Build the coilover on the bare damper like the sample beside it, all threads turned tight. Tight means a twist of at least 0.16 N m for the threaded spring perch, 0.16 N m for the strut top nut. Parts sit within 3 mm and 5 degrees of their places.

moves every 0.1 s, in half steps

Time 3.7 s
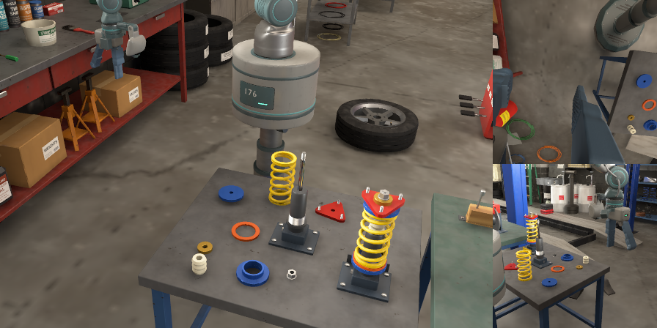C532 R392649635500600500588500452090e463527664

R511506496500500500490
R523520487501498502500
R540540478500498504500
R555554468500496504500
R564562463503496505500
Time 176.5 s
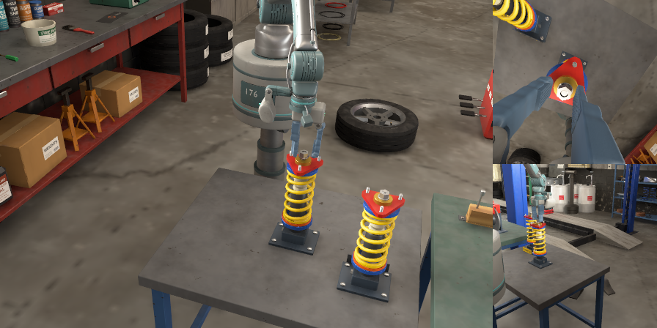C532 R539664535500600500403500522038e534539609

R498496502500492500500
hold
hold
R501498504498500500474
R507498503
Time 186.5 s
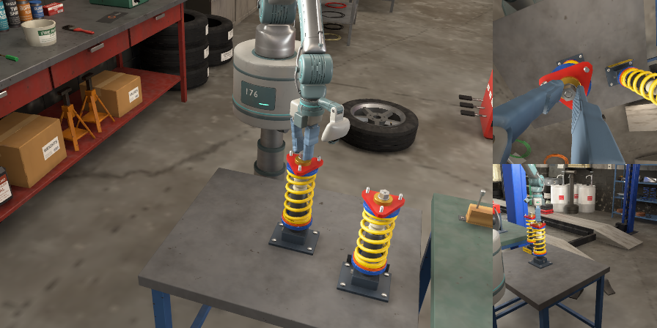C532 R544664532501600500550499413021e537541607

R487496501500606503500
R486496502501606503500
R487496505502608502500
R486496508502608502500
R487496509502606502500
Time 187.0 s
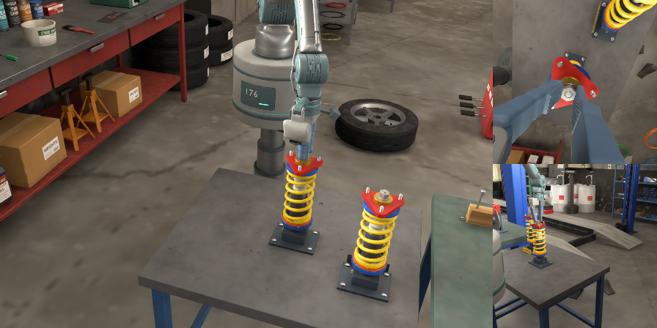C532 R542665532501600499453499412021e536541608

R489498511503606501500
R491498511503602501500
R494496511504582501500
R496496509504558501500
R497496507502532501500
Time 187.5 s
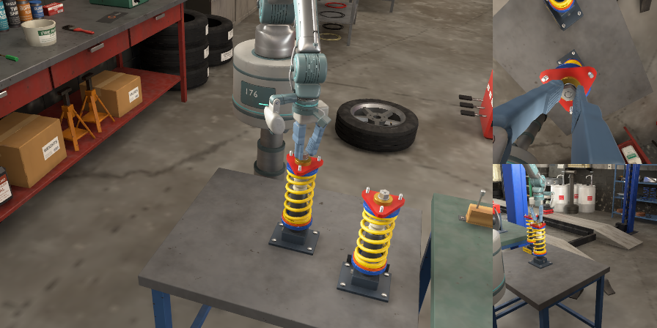C532 R540665533500600499405500468021e535540608

R498496506
hold
hold
R494496505501500498519
R491496501501496498500
R488496498500478500500
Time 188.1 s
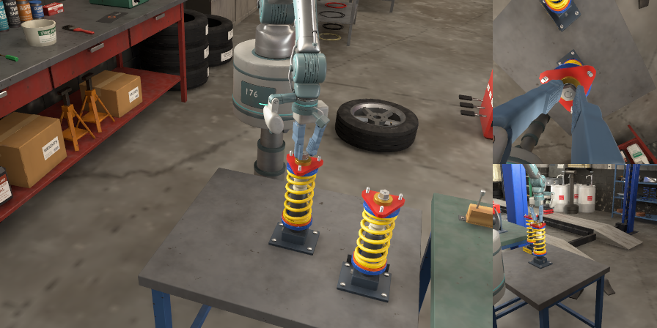C532 R540665533500600500405500469027e535540608

R491496495500454500500
R501496492500426500500
R510498489500404500500
R513498492500396500500
R513496496500394500500
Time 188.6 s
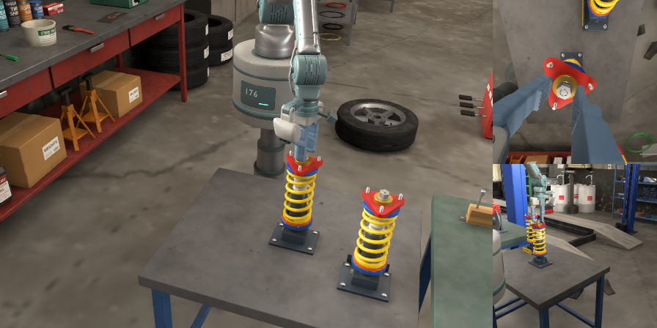C532 R540665531500600500449500414040e535542607

R513496499499394498500
R515496501499394498500
R515498504500392498500
R516498507500392498500
R514498510500394500500
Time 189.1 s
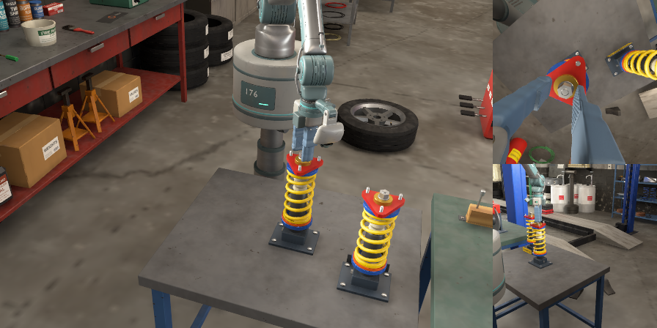C532 R545665530500600501546500411040e538543606

R511496513500394500500
R509496518498394499500
R505496519500394497500
R501496520502394499500
R499496519500394500500
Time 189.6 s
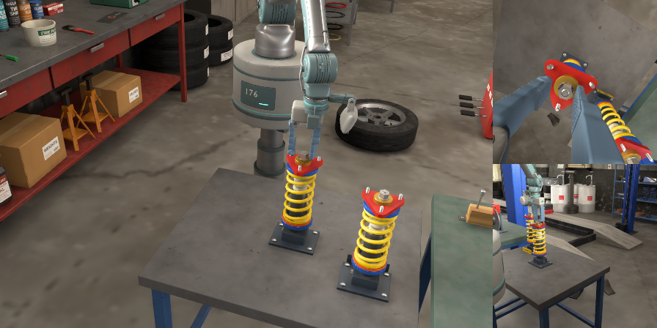C532 R547664534500600500600500491040e539540608

R498498518500394500500
R494496517500394500500
R491496516501392498500
R488496514501392498500
R485498514500394500500
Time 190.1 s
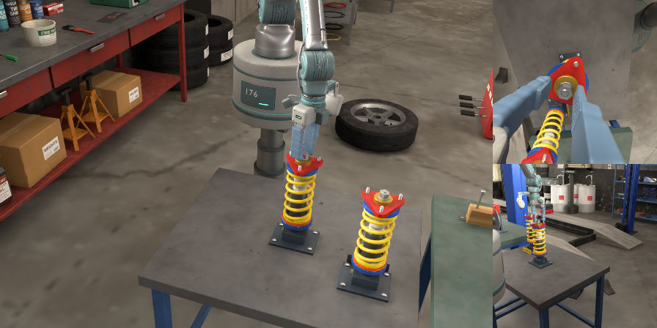C532 R545664538500600500560500580040e538538610

R484498509500394500500
R483496506500394500500
R483496504500394500500
R484498501500394500500
R486498498500398500500
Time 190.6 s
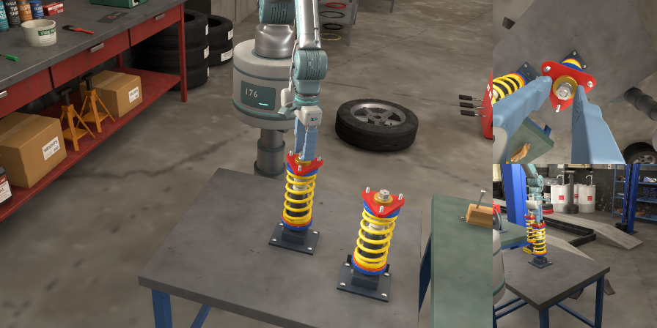C532 R541664538500600500464500593040e536537610

R489498496500416500500
R492496498500440500500
R494496501500470500500
hold
hold
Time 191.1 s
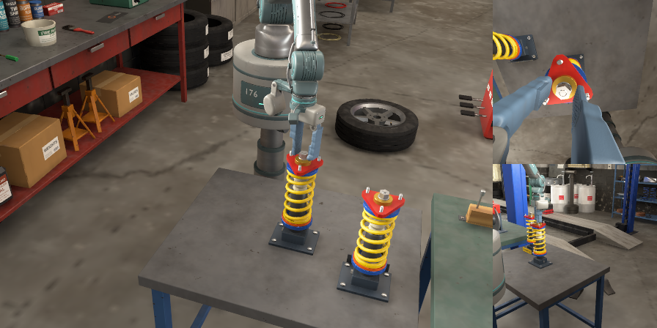C532 R539664537500600500426500567040e535538610

hold
R507498496499500499473
R512498492499502499500
R510498496500520500500
R506498503500544500500
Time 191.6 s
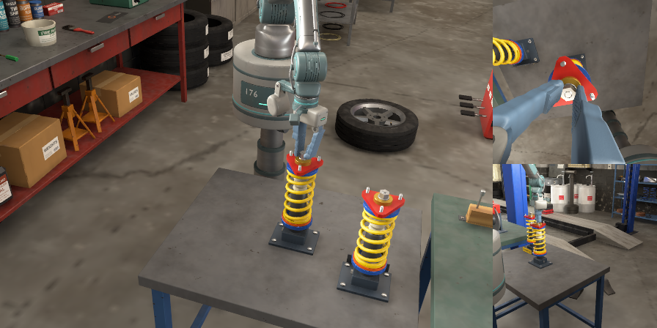C532 R541665536500600500434500575021e536538609

R506496506499574501500
R506496505499596502500
R507496504498604499500
R508496502498606499500
R508496499498608500500
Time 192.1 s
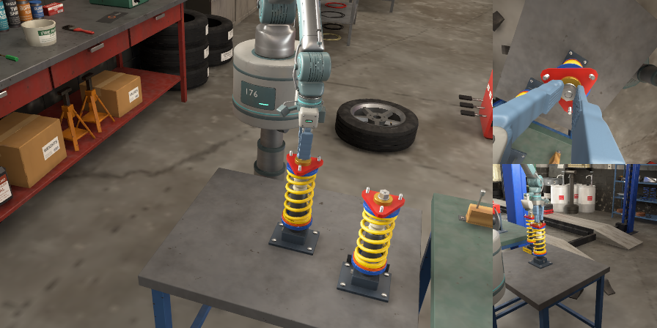C532 R543665537500600500519500598021e537538609

R508496497498608500500
R505496496498606501500
R504496495498606501500
R502496493498608501500
R501496493499608502500
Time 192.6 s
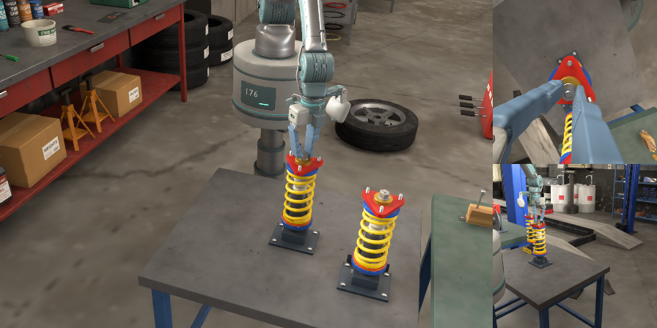C532 R545665535500600500593500536021e538539609

R497496492499606502490
R496496493499606502500
R495496492500606502500
R493496493500606502500
R490496495501606502500
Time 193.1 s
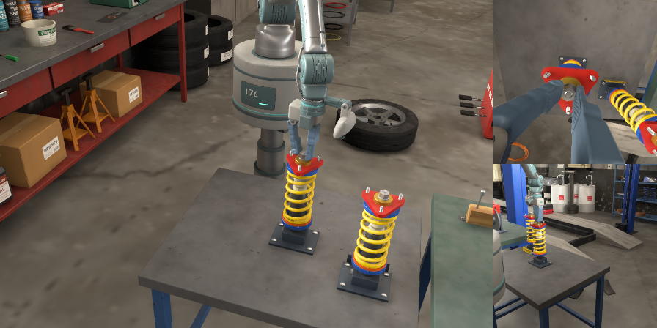C532 R545665533501600500580500440021e538541608

R488496496501608502500
R487496498500608503500
R487496501500606503500
R488496503501606503500
R487496505502606502500
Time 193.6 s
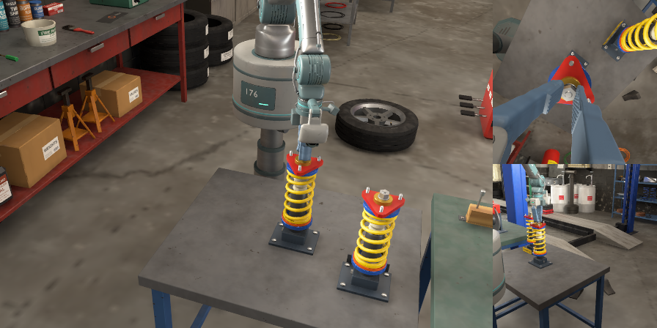C532 R543665532501600499491499400021e536541607

R488496506502606502500
R487496508502606502500
R489496511503606501500
R491496511503602501500
R494496511503584500500
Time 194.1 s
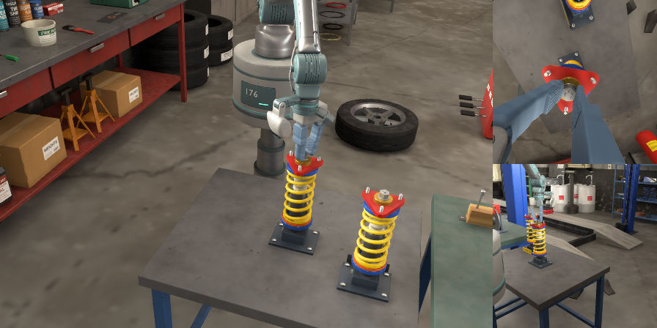C532 R541665533500600499413500451021e535540608

R496496509503560499500
R498496508503532499500
hold
hold
R495496503503498499519
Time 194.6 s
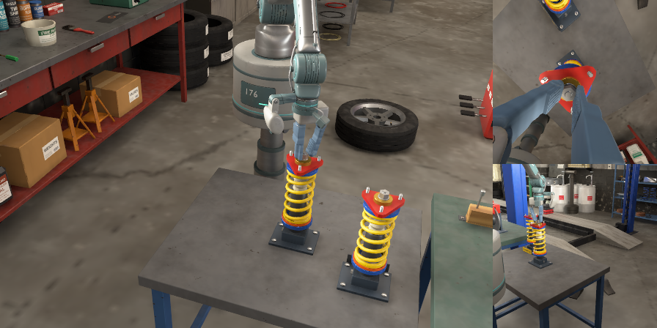C532 R540665533500600499405500470021e535540608

R491496501503496499500
R488496498502478501500
R487494494500454500500
R499496491501426498500
R509498491501404498500
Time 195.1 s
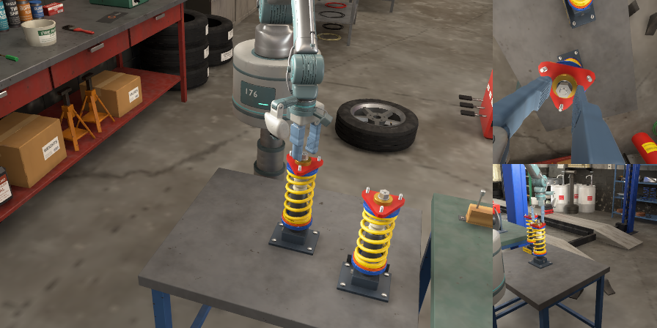C532 R539665531500600500426500433040e535541607

R516498492500396500500
R514496495500394500500
R513496499499394498500
R513498502499394498500
R515498506500392500500
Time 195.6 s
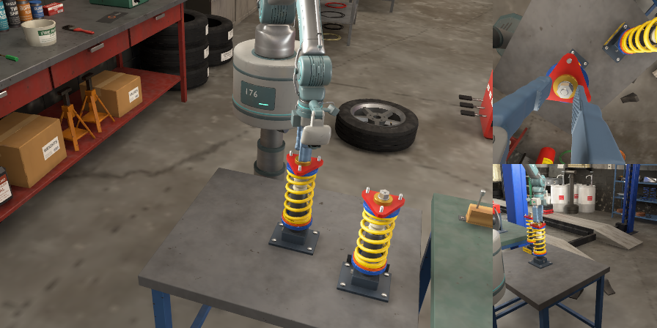C532 R543665530500600501517501401040e537543606

R516496507500392500500
R514496510501394498500
R511496514499394497500
R507498516498394499500
R507496518500394500500
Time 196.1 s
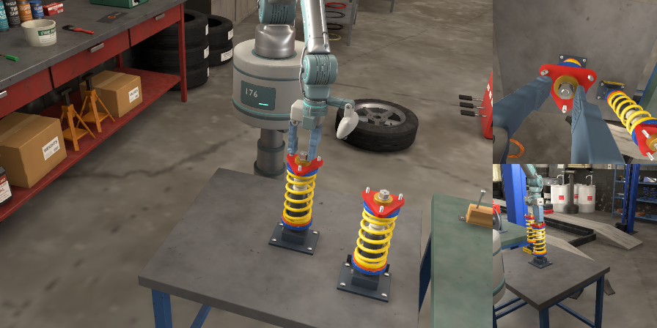C532 R547665533500600500593500462040e539541607

R505496518502394499500
R501496518500394500500
R496498518500394498500
R492496519500394498500
R490496518500394500500
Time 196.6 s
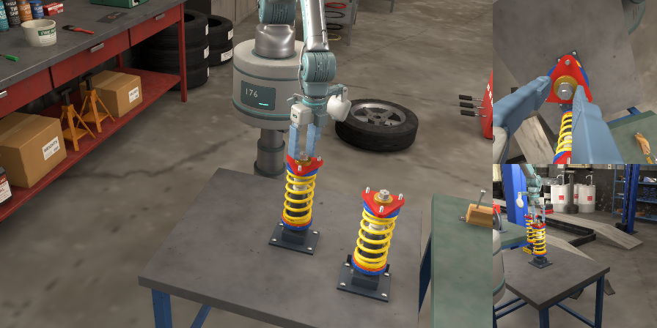C532 R546665537500600500587500550040e539539609

R489496515500392500500
R487498512500392500500
R483498508500394500500
R483496506500394500500
R483496504500394500500
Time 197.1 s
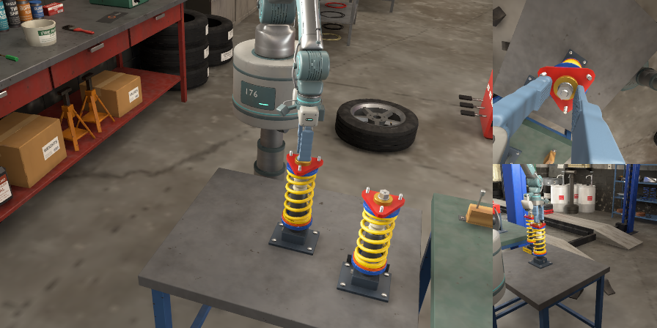C532 R542665539500600500494500600040e537537610

R484498501500394500500
R484498497500398500500
R489498496500416500500
R492496498500440500500
R496496499500470500500
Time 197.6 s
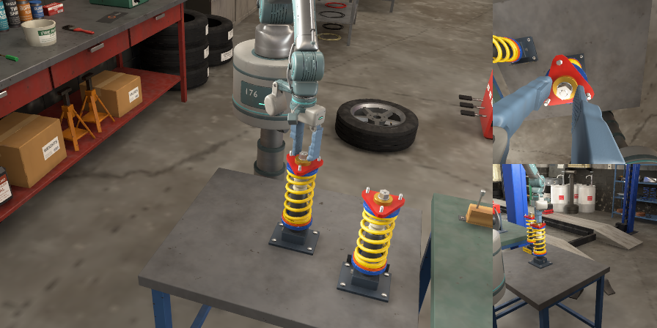C532 R539665537500600500427500568040e535538610

hold
hold
hold
R506498500499500501473
R510498496499502501500
R509498498500520500500
